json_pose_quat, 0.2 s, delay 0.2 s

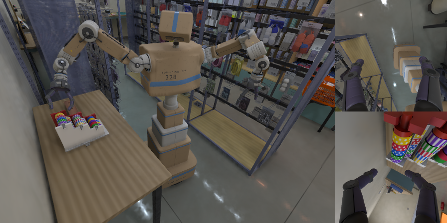R 142 -723 235, 72 -19 -67, -22 86 -47, 64, tips 0 -40 146, 0 40 147. L 453 281 234, 0 0 -100, 0 -100 0, 126, tips 0 75 146, 0 -74 147. Base. Camera 1016 -545 772, -71 37 -60, 42 90 5
{"right": {"position": [0.142, -0.723, 0.235], "rotation": [0.362, -0.195, 0.893, -0.183], "gripper": 0.064, "thumb": [0.000, -0.040, 0.146], "index": [0.000, 0.040, 0.147]}, "left": {"position": [0.453, 0.281, 0.234], "rotation": [0.001, -1.000, 0.000, 0.001], "gripper": 0.126, "thumb": [0.000, 0.075, 0.146], "index": [0.000, -0.074, 0.147]}, "base": [0.000, 0.000, 0.000]}

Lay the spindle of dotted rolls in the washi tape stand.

{"right": {"position": [0.150, -0.752, 0.273], "rotation": [0.365, -0.195, 0.892, -0.182], "gripper": 0.065, "thumb": [0.000, -0.041, 0.146], "index": [0.000, 0.041, 0.147]}, "left": {"position": [0.453, 0.279, 0.235]}}
